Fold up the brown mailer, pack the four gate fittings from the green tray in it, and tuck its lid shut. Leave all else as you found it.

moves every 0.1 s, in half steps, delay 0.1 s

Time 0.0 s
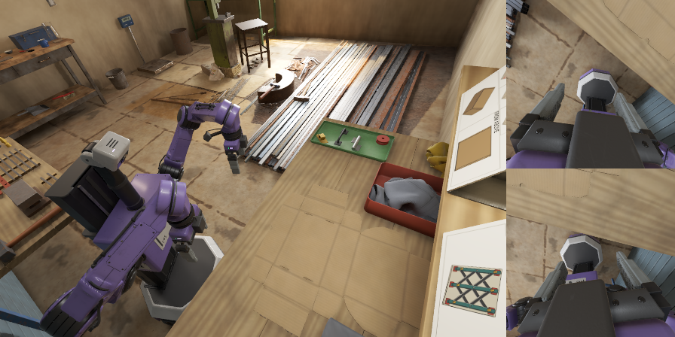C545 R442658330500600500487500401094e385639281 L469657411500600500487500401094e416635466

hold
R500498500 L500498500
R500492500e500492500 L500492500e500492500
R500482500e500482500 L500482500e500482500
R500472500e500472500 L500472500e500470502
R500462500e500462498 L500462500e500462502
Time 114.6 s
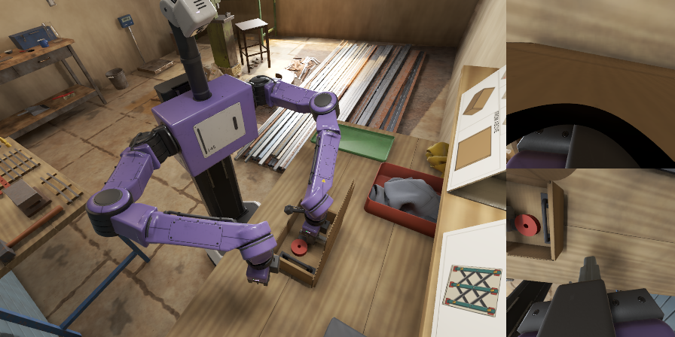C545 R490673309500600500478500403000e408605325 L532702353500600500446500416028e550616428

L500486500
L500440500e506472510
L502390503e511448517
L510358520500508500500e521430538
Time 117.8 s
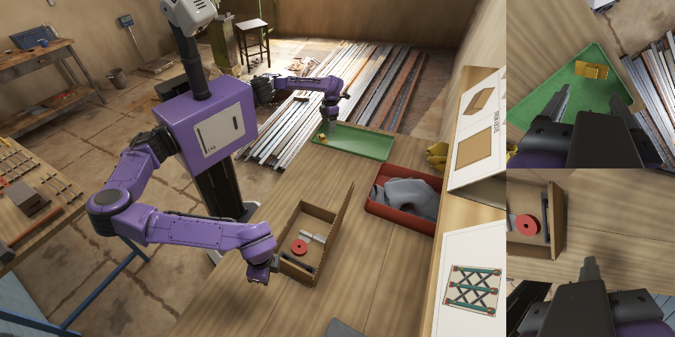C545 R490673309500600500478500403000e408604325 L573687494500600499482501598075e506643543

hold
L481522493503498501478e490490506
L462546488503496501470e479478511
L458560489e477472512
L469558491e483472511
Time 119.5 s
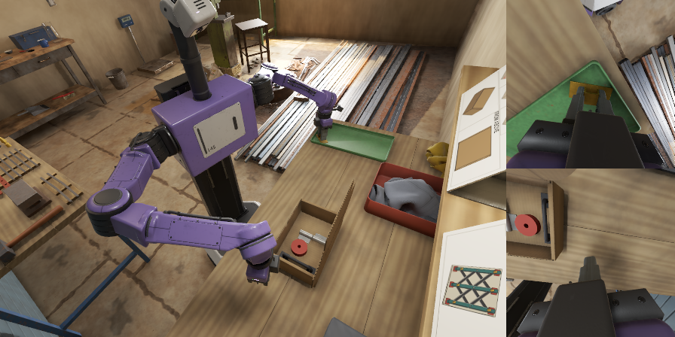C545 R490673309500600500478500403000e408605325 L567701492500600500480500598025e505632547

L500436500
L500414500
L498426501
hold
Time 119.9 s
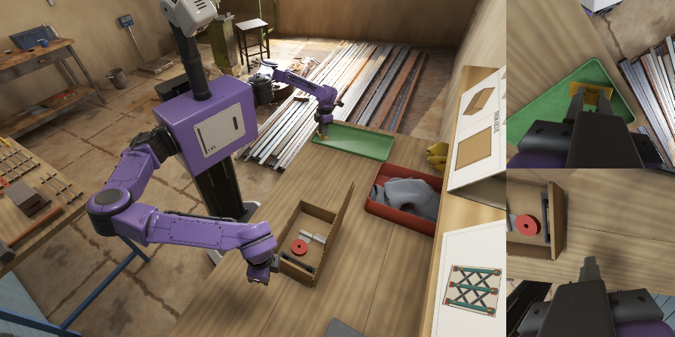C545 R490673309500600500478500403000e408605325 L567693492500600500480500598025e504627547

hold
hold
hold
L499498498
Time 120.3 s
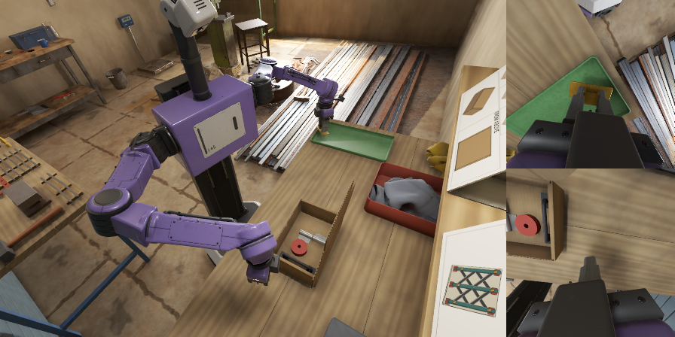C545 R490673309500600500478500403000e408605325 L567688492500600501480499598025e504625548

L504480479
L511446442
L520426403500496500500
L526430371500490500500
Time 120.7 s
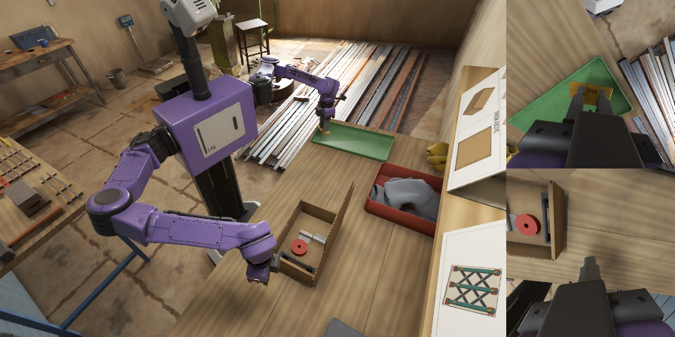C545 R490673310500600500478500403000e408605325 L568683487500600500479500598025e507624547

L517452353500480500500
L501474342500472500500
L481488340500466500500
L464494339497464499500
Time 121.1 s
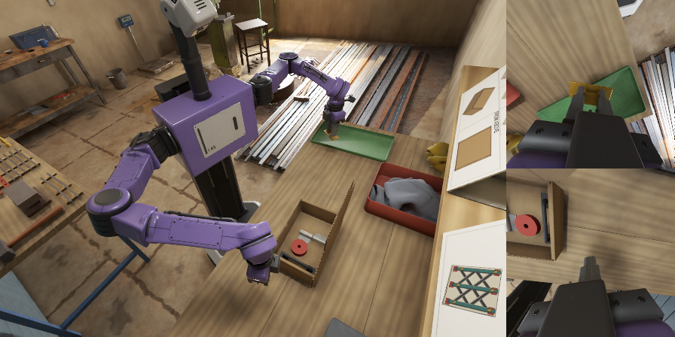C545 R490673309500600500478500403000e408605325 L570676464500600501468499595025e530619540

L452498342497462499500
L443498343497460499500
L438498346498456501500
L433498346500456500500
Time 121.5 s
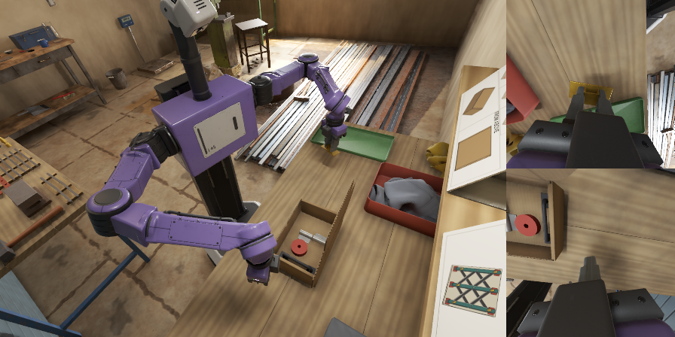C545 R490673309500600500478500403000e408605325 L562675438500600501449499586025e550618523

L436498347499454498500
L444498344499456498500
L453498341497456499500
L460498339497458499500
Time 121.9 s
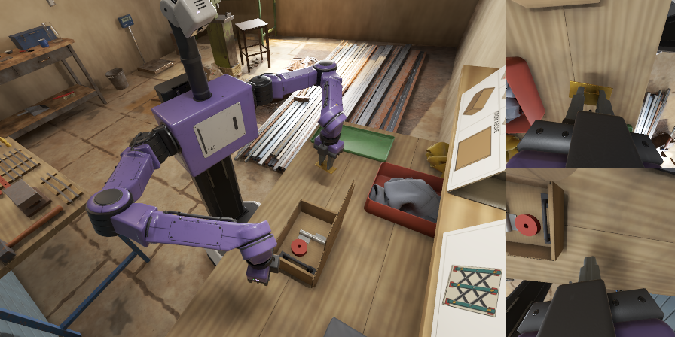C545 R490673309500600500478500403000e408605325 L552675412500600501429499570025e564618498

L458500340497464499500e512494333
L448500344497474499500e496496338
L437506348e481504340
L431514354e468508346
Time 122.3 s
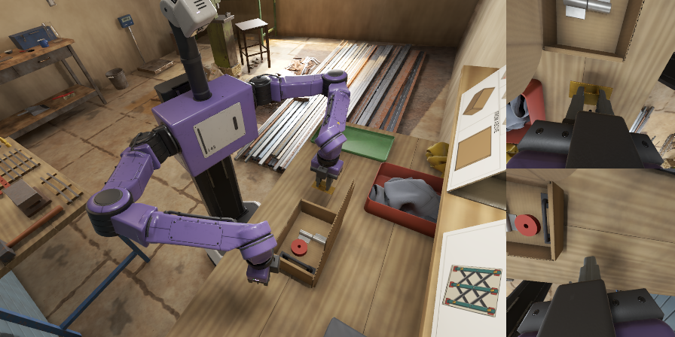C545 R490673309500600500478500403000e408605325 L546675390499600501417499556025e567617470

L439536378
L455568412
L475596452e476550446
L492610479e486556478
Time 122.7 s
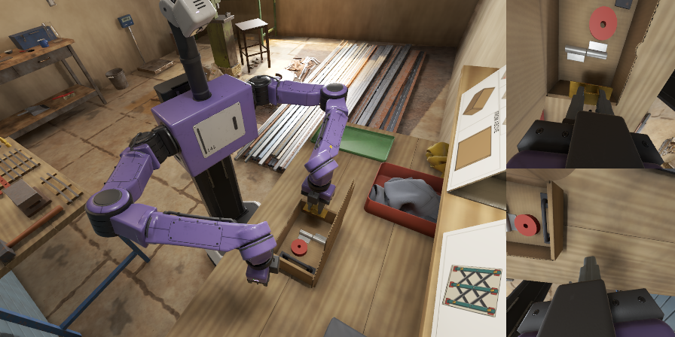C545 R490673309500600500478500403000e408604325 L535682367499600501416499554025e562619448

L500604496e491556494
L503584501499500498500e492544495
L504560502
L504538502
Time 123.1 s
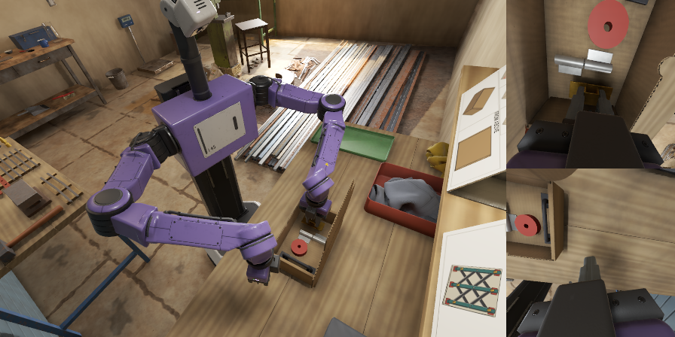C545 R490673309500600500478500403000e408604325 L534697366499600500416499554025e560628444

L503522501
hold
hold
hold
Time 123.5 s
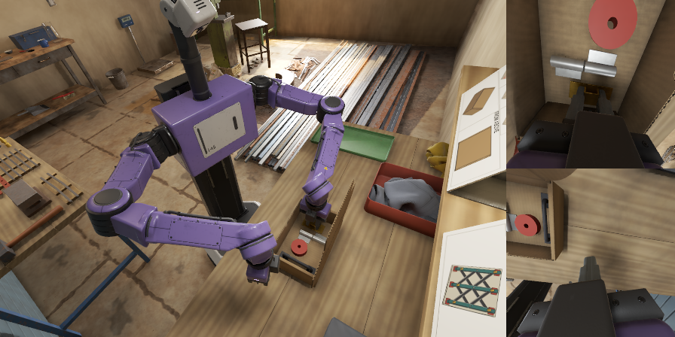C545 R490673309500600500478500403000e408605325 L534702366500600500416500554025e559630444

L501500502500500500510
hold
L501498502
L500488500
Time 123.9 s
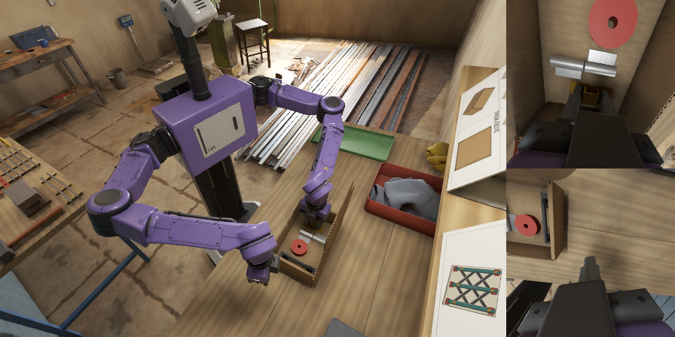C545 R490673309500600500478500403000e408605325 L534702366500600500416500554035e559630444

L500454500
L500416500500498500500e509458506
L498388501500492500500e510446508
L492382503500482500507e507438503
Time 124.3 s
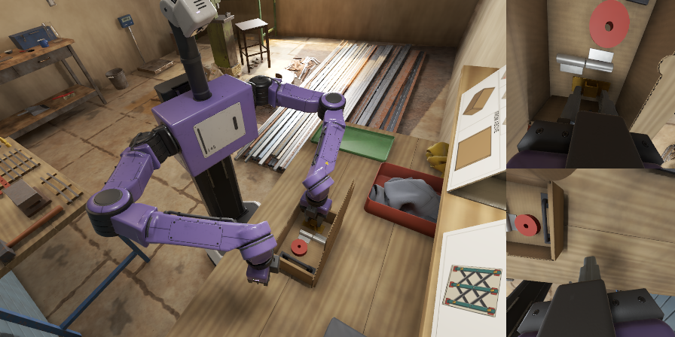C545 R490673309500600500478500403000e408605325 L534693366500600500415500553035e560627445

Re500500500 L483402506500456500500e504440502
L473432510501428502505e501444502
L468462513501406502500e498454497
L465482515503398501506e496456498
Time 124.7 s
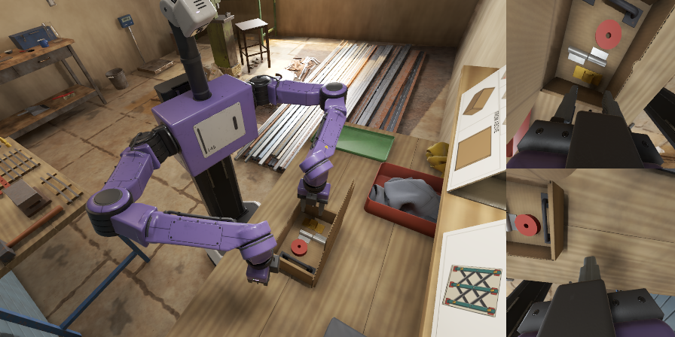C545 R490673309500600500478500403000e408605325 L531678367500600499404500529048e561617446

L462494514502394499500e495462496
L462500514500394500506e493468493
L462502514500394500500e493470493
L465504515501394502506
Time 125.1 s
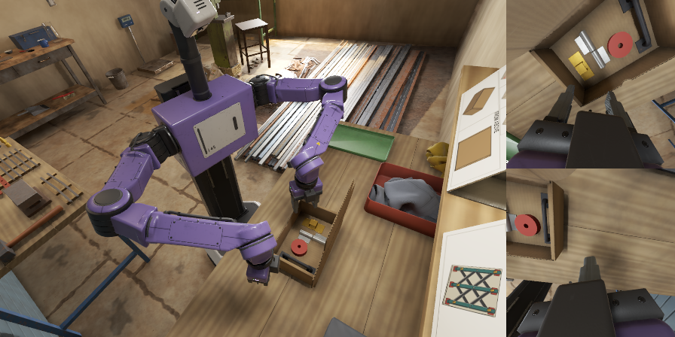C545 R490673309500600500478500403000e408605325 L525677369500600500405500470060e560611445

L462504514501394502500
L463504513500400500500e489468490
L473502510500428500500e492476495
hold
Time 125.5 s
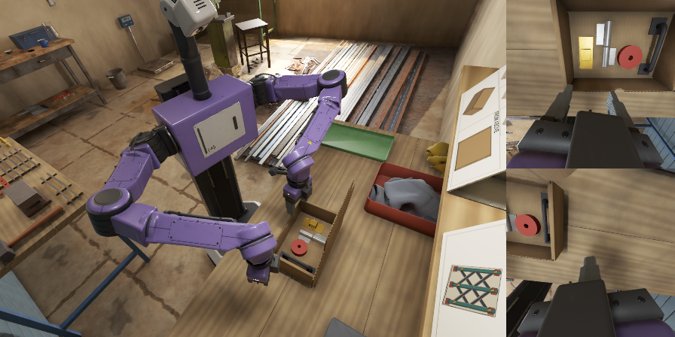C545 R490673309500600500478500403000e408604325 L520678371500600500432500426066e559605444

hold
hold
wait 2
R497500499
R496500498 L499500498 B500500502
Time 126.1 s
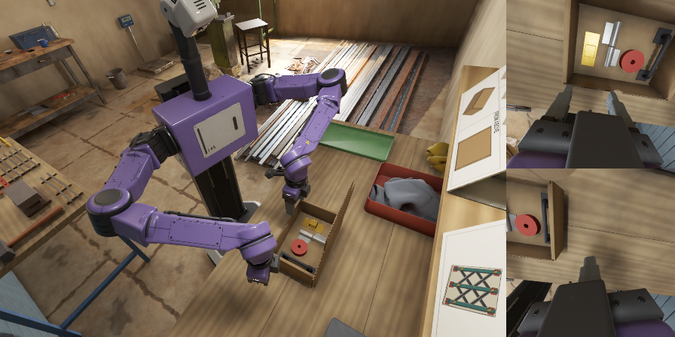C545 R490673309500600500478500403000e408605325 L518678372500600500446500416066e558603443

R494500499 L496500498 B500500505
R493500497500502500500 L495500496 B500500508
R492500498 L494500494500502500500 B500500510
R485498495500504500500 L493500492 B500500513
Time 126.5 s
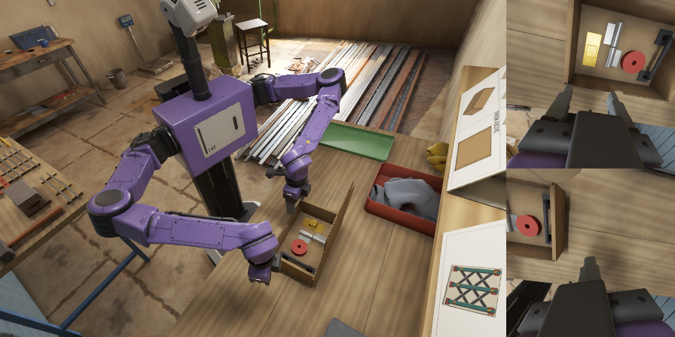C545 R491673310500600500479500402000e409605325 L519678373500600500447500415066e558603444

R480498493500504500500 L488500488500504500500 B500500515
R473500490500506500500 L485500486500506500500 B500500517
R468500488500506500500 L483500482500508500500 B500500518
R463500486500508500500 L481500478500508500500 B500500520
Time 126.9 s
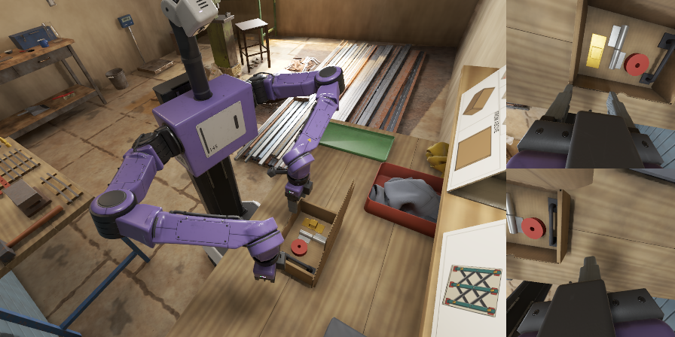C545 R494673311500600500481500402000e412604323 L521678375500600500449500414066e557603447

R459500483500508500500 L478500475498508501500 B500500521
R455500482500510500500 L475500472498508501500e488510472 B500500522
R451500482500510500500e454506496 L473498471500510500500 B500500523
R448500478500510500500e452508496 L472498469500512500500 B500500523
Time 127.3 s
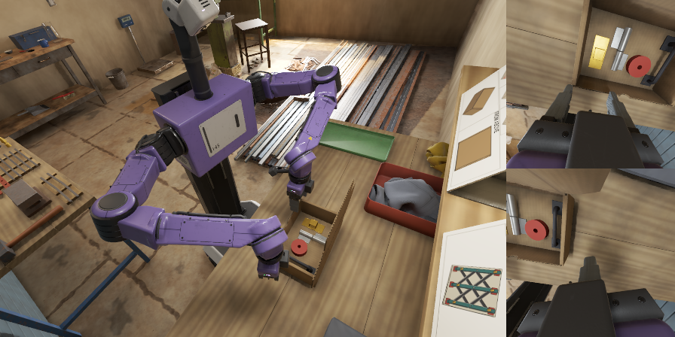C545 R496673312501600500482500402000e413604321 L522678376500600500450500413066e555603450

R446500478500510500500e448510497 L470500467500512500500 B500500524
R444500476500512500500 L469500468500512500500 B500500524
R443500478501512502500 L469500467500512500500 B500500524
R442500477501512502500 L470500466497512499500 B500500523
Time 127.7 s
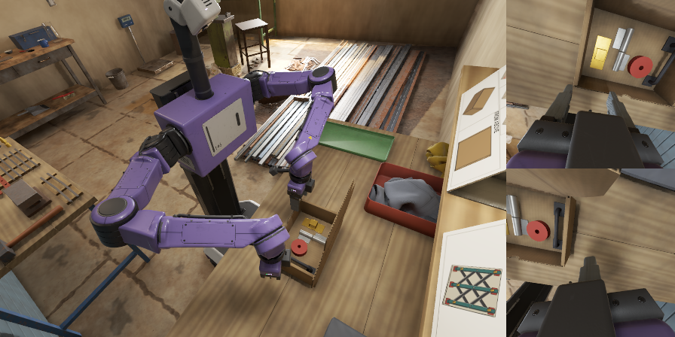C545 R497673312501600500483500401000e414605319 L522678376500600500451500413066e552605453

R442500476500512500500 L469500467498512501500 B500500522
R444500477500512500500 L469500466498510501500 B500500521
R445500478500512500500 L470498466500510500500e480508464 B500500520
R447500479501510502500 L471498467500510500500e481510466 B500500518
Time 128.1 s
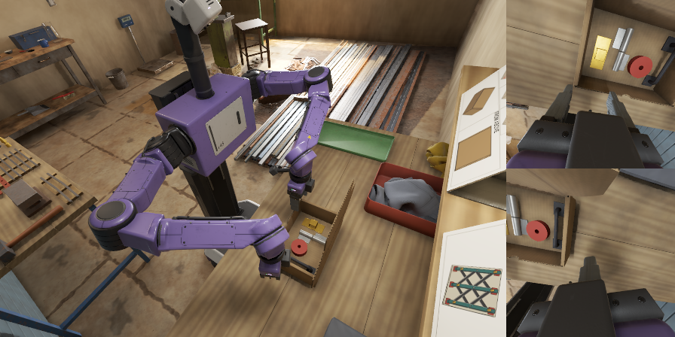C545 R497673312501600500483500401000e414606317 L522678376500600500451499413066e549605454

R451500481501510502500 L473500470500510500500e482510468 B500500516
R455500481500510500500 L474500472500510500500e484508471 B500500514
R459500484500508500500 L479500475499510498500 B500500512
R463500485500508500500 L480500478500508498500 B500500510
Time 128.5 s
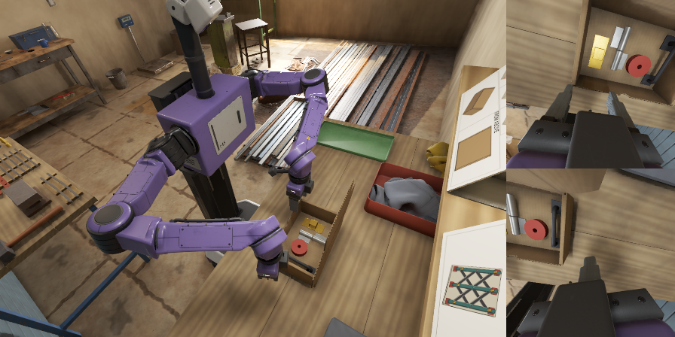C545 R495673312501600500482500402000e412608316 L521678375500600500450500414066e546607454

R466500488 L483500481500506500500 B500500508
R472500488500506500500 L484500485498506500500 B500500505
R477498491 L487500487
R482498492500504500500 L489500488500504500500
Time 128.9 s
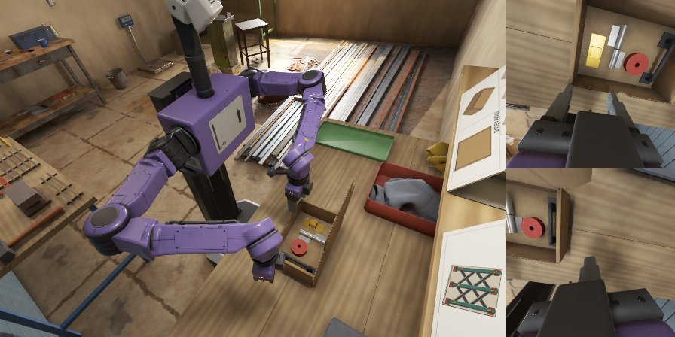C545 R493673310501600500480500402000e410609316 L520678374500600500448500415066e543607453

R487500495 L492500492
R489500496500504502500 L494500493500502500500
L497500497
hold
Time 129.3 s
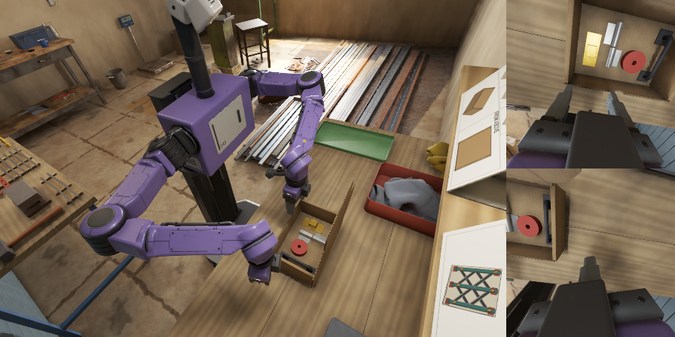C545 R490673310500600500478500402000e407610316 L519678372500600500447500415066e542607452

R500500500500500500500
hold
hold
R538504485513526495500 L498522500
R573506471524550490500 L498542500
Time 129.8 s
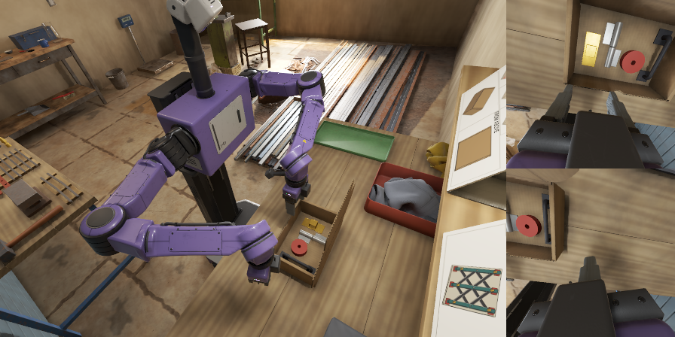C545 R490673309500600501478501403000e407610317 L519678372500600499447499415066e542607452

R600504453536558486500 L498548498502502500500
R607500437537550483500 L502538498
R600494426538532479500e592508499 L502522500
R595490423534518478500e603522503 L498514500
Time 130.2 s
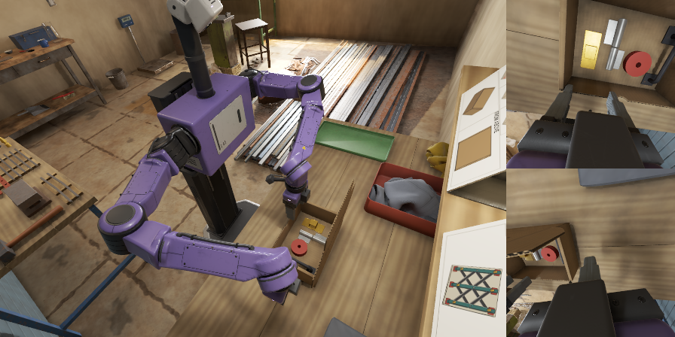C545 R505674301509598518451520415000e418608316 L519685372500600500446500416066e542610450

R601488440527508482500 L498514500e503514503
R607490467516502488500 L498518500
R600494516 L498520502
R576498556
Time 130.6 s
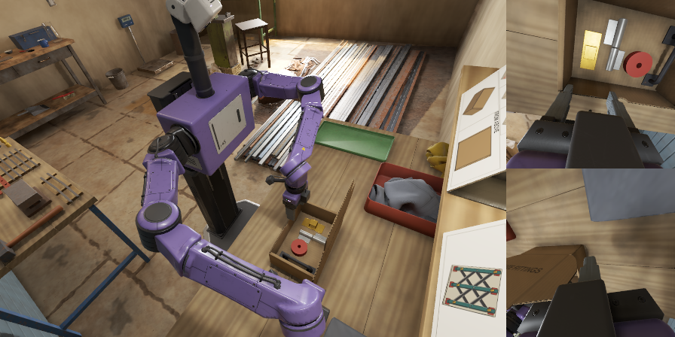C545 R522672293519593531450537422000e437611317 L518686372500600500446500416065e542611450

R516500562
R458500551497500497500
R429500547490502490500
R429500559481502482500e354500480
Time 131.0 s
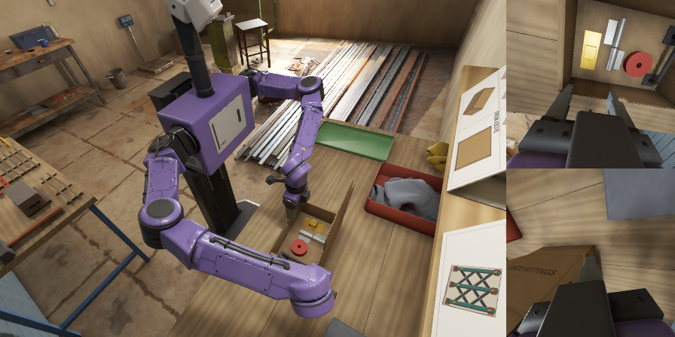C545 R524672302520593530450536421000e439609318 L518686372500600500446500416065e542611450

R453500583474500477500
R480498599469500474500
R508498597469500474500
R528498586469502474500
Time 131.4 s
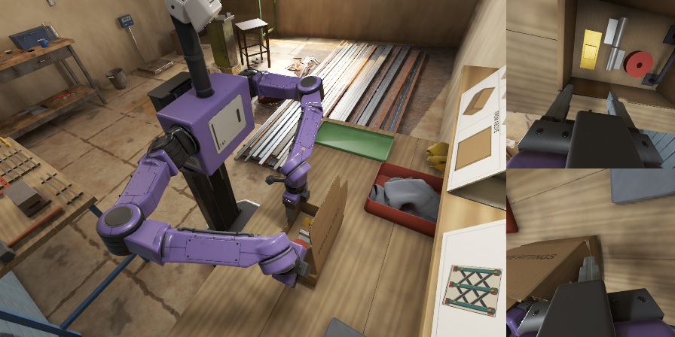C545 R516672314532593515453530417000e418609315 L518686372500600500446500416065e542611450

R549498569469502474500
R566498555472502476500
R578500536477502479500
R581502514484502485500
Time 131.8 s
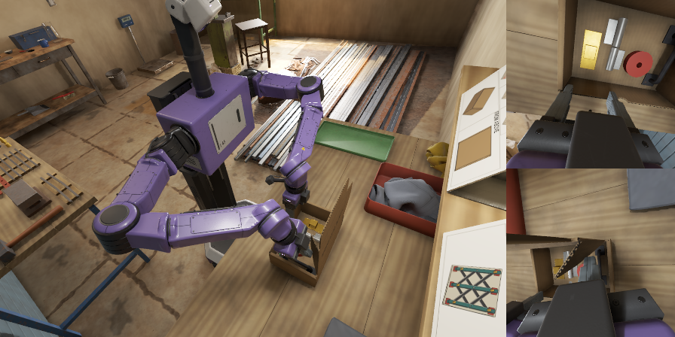C545 R522672324544590500455522413000e416608316 L518686372500600500446500416065e542611450

R569502498e554496502
R551502490
R513502495
R478502501 L500516500
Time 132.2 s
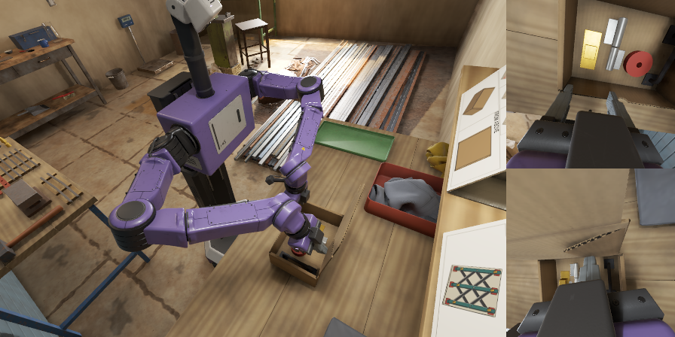C545 R533672326549587493456518412000e425606316 L518686372500600500446500416065e542612450

R442502499508498506500 L500504500
R423502493517496512500 L505488503
R421502477525496519500 L532466513497500503500
R432500462528496522500 L563448525493500504488e533480554
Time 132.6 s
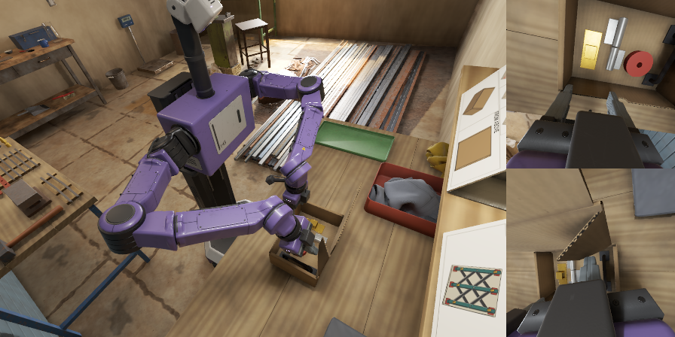C545 R525672325546589498456521413000e419607316 L519685372500600500446500416066e542611450

R449500446528496524500 L597450537489500507500e544488576
R458502442527496527522 L617464545487500507475e547502588
R448512477514500534500 L628476547488500509500e544514593
R430522526497504540530 L630482546486500509481e538522588
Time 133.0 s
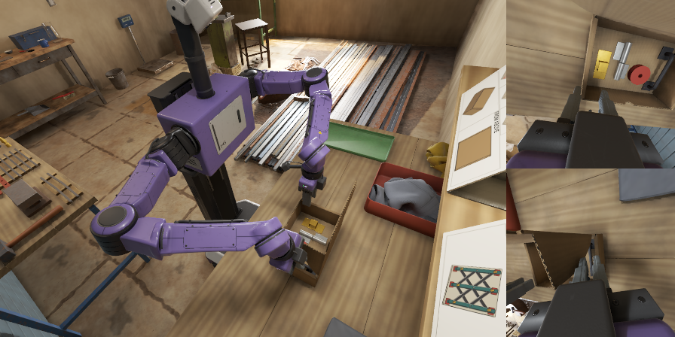C545 R516672317534593513454528416022e414609316 L534677378497600494446493416035e548609461

R427526574485504540500e506486501 L629484542484500512500e528524580
R437524603482504539518 L629484536480498513483e523528573
R455520617483502535500 L633484517475498516500e514536554
R467520616486502530505 L633486490470498519500e507542523
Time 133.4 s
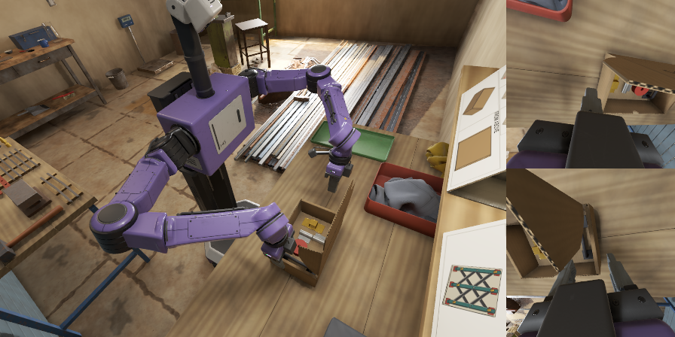C545 R505676329513599506448512416060e415607316 L555674384490598484447481417000e553613475

R479534597491502523500 L621488454471500517500e493534471
R485546571493500516500 L598490424478500513500e475530417
R490548539 L541492402487500507500
R494538518 L489496396
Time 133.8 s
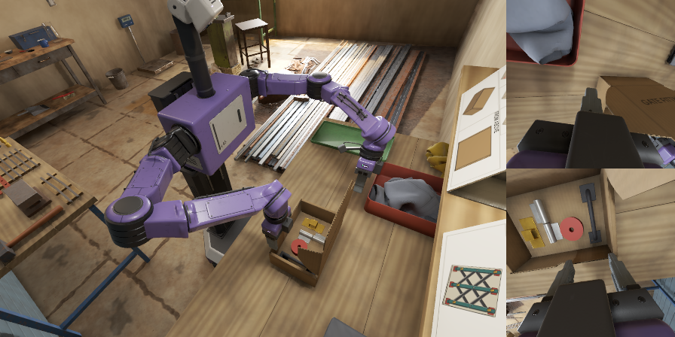C545 R502681344501600500446501416065e424603316 L574672377480593470450464421000e553618473

R495526505 L468498421
R498518502 L475498454
R500516502
R503516503
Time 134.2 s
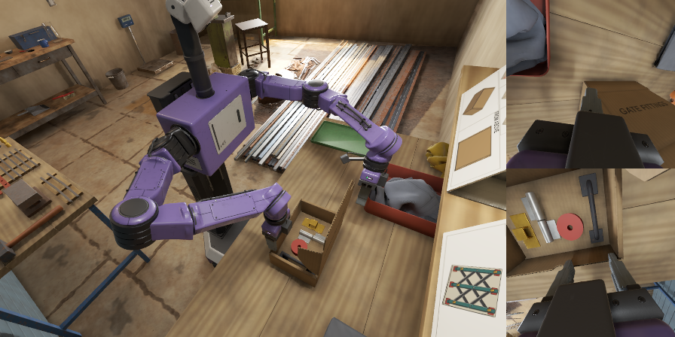C545 R501686345500600500447500416065e427604317 L571672365479593469450463422000e547619459

R500518502
hold
hold
hold
hold
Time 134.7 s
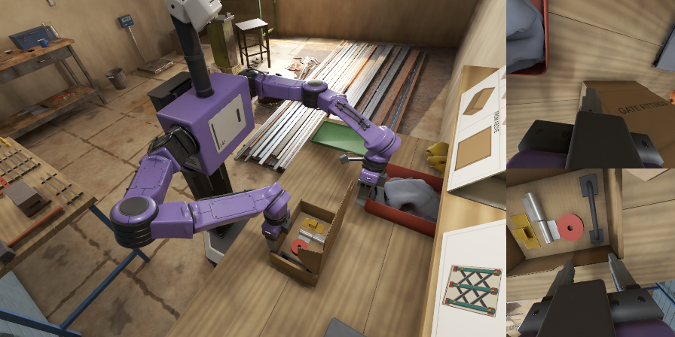C545 R501686345501600500447500415065e427604317 L571672365480593469450463422000e547619458

hold
L506504499
hold
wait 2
L483502524
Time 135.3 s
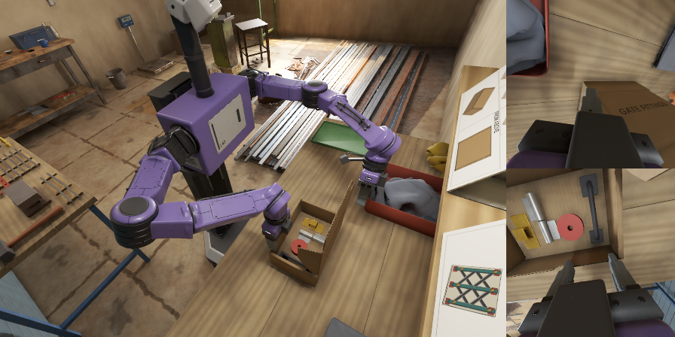C545 R501686345500600500447500415065e427604317 L571672365480593469450463422000e547619458

L460502550500500498500e538496588
L435502558497500486500e545490609
L418500543494500475500
L406500509492500465500
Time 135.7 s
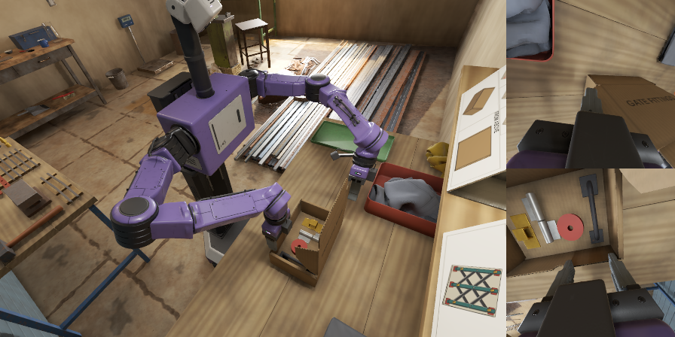C545 R501686345500600500447500415065e427604317 L564672372484593468449464422000e552618468

L401500478492500463500
L411500453490498463500e490466476
L431498440489498461500e483472453
L457500428489496461500e475480436
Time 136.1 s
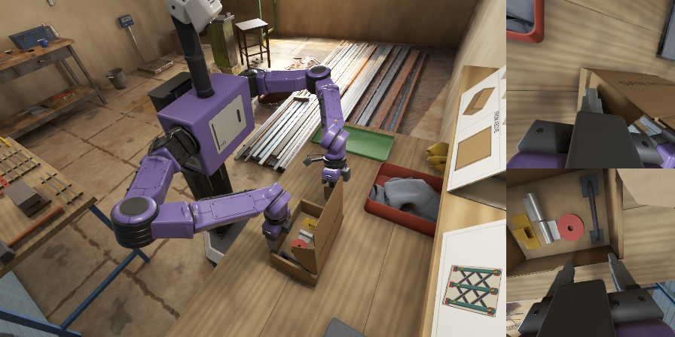C545 R501686345500600500447500415065e427604317 L550672369505593463443472423000e553613473

L477498417490498463500e470490423
L501500414491498471500
L521502419493498479500
L533502437
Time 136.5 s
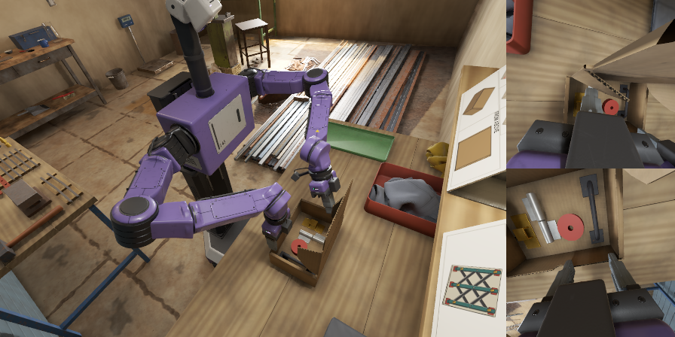C545 R501686345501600500447500415065e427604317 L547672357524588459440480423000e549610463

L529500458
L510500490499500496500
R500514502 L488502519500500500500e508494517
R500502502 L474502549502502510500e522494544
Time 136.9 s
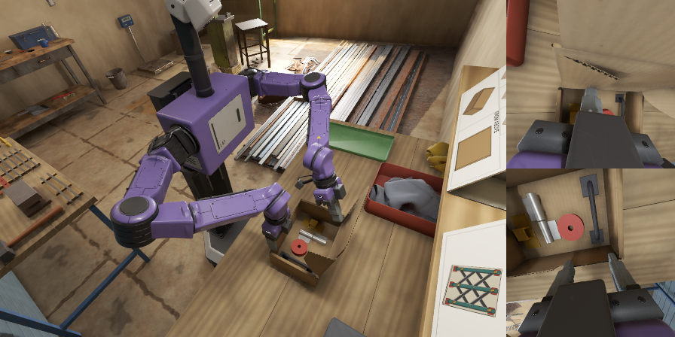C545 R501686345501600500447500415065e427603317 L550672351527586458439482423000e546611456

R500480502 L474502574505502521500e531496565
R506432499500490500500 L488500581507504531500e534502576
R513380495500476500494 L506500581510504535500e531514575
R524346488500448500500e492454510 L527500574510504537500
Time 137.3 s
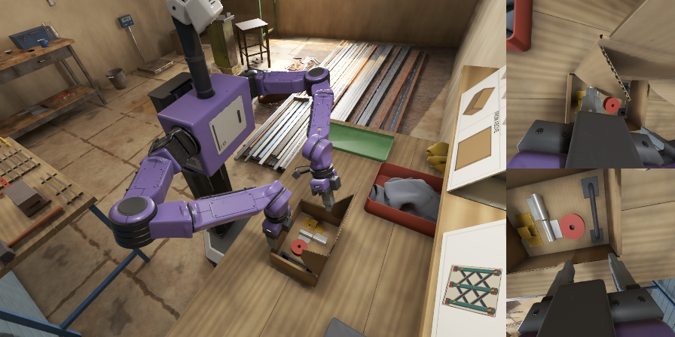C545 R502680345500600500449500414061e426603317 L546672362517590460440477423000e550610465

R537336481500422500482e507454513 L539502571512506534500
R546338475500404500500e522456517 L527506590528518522500
R553340473498394500483e535458519 L504506616545534506500
R560352476496388501500e548462520 L483506639558548495500
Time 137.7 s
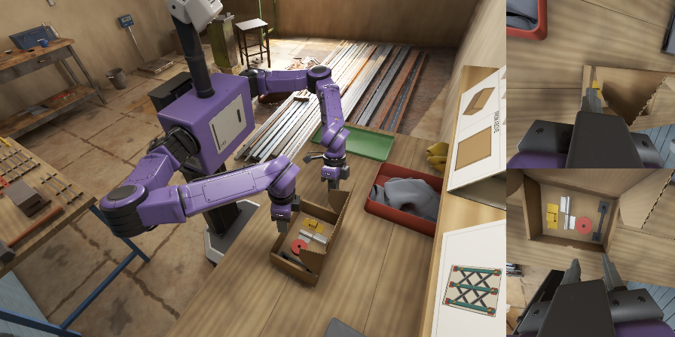C545 R508654342500600500488500401027e426596319 L551673375500595469440475424000e554613475

R567368481494384499488e560470521 L475504641559552491500
R576388483493380497500e569480523 L481504605546538494500
R586406482490382494495e575490524
R609426475490396492500e589500529 L499502523
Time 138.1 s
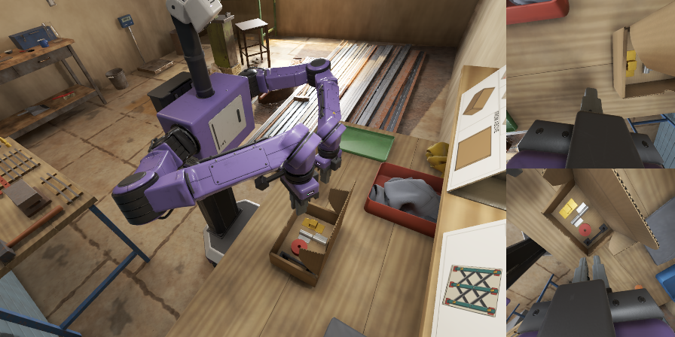C545 R519633338502600498551497414005e435590322 L548673395500600496422498437000e554609480

R631446464487418489495e605508538
R645482451489448488500e615520545 L498500502502502500500
R643516443491472488500e614532550
R604544454e582538535
